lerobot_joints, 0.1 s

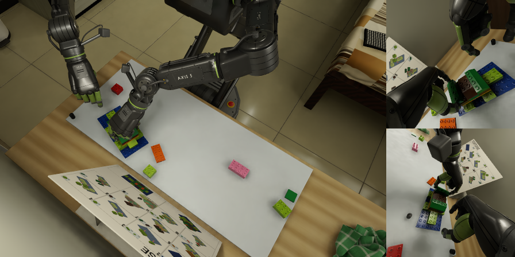R joints 86 28 -79 80 89 -61 -7, 572 -40 138, 1 0 -100, 54 84 0, 27, tips 15 18 124, 15 76 125, 6 43 74, -10 40 66, -21 39 60. L joints 106 28 -119 88 73 -44 56, 598 96 90, 0 1 -100, -96 28 0, 39, tips 15 -11 125, 15 -84 125, 6 -45 63, -10 -42 56, -22 -41 51. Torso joints 314. Base. Camera 808 480 877, -39 -25 -89, -58 81 3
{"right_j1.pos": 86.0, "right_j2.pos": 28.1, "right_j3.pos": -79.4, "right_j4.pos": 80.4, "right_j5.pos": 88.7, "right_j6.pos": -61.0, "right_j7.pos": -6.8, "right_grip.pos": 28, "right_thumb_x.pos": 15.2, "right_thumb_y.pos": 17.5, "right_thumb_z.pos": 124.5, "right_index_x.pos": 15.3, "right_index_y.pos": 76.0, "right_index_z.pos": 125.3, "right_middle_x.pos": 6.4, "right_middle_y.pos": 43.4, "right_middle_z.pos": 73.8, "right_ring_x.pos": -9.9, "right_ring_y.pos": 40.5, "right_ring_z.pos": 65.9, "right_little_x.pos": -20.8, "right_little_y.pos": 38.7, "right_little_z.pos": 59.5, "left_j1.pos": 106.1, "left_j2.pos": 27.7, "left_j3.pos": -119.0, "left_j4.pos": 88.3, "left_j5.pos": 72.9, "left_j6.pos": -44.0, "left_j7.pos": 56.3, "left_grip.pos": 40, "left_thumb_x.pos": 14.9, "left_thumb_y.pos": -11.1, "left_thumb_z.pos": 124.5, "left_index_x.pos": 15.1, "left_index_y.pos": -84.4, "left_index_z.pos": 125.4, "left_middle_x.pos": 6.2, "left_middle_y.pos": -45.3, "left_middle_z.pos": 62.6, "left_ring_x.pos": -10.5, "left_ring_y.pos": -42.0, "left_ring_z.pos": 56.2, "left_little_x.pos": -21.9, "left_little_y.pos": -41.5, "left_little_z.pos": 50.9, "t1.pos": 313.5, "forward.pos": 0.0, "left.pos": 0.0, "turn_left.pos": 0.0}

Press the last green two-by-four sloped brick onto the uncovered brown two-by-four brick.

{"right_j1.pos": 86.1, "right_j2.pos": 28.1, "right_j3.pos": -79.4, "right_j4.pos": 80.4, "right_j5.pos": 88.7, "right_j6.pos": -61.0, "right_j7.pos": -6.8, "right_grip.pos": 28, "right_thumb_x.pos": 15.3, "right_thumb_y.pos": 17.5, "right_thumb_z.pos": 124.5, "right_index_x.pos": 15.3, "right_index_y.pos": 76.2, "right_index_z.pos": 125.3, "right_middle_x.pos": 6.4, "right_middle_y.pos": 43.5, "right_middle_z.pos": 73.7, "right_ring_x.pos": -9.9, "right_ring_y.pos": 40.5, "right_ring_z.pos": 65.9, "right_little_x.pos": -21.3, "right_little_y.pos": 38.7, "right_little_z.pos": 59.7, "left_j1.pos": 106.8, "left_j2.pos": 27.4, "left_j3.pos": -119.9, "left_j4.pos": 88.3, "left_j5.pos": 73.4, "left_j6.pos": -43.5, "left_j7.pos": 56.5, "left_grip.pos": 24, "left_thumb_x.pos": 15.4, "left_thumb_y.pos": -26.1, "left_thumb_z.pos": 123.1, "left_index_x.pos": 16.1, "left_index_y.pos": -69.5, "left_index_z.pos": 124.4, "left_middle_x.pos": 6.2, "left_middle_y.pos": -44.9, "left_middle_z.pos": 62.8, "left_ring_x.pos": -10.7, "left_ring_y.pos": -42.3, "left_ring_z.pos": 56.0, "left_little_x.pos": -21.4, "left_little_y.pos": -41.1, "left_little_z.pos": 51.7, "t1.pos": 313.2, "forward.pos": 0.0, "left.pos": 0.0, "turn_left.pos": 0.0}
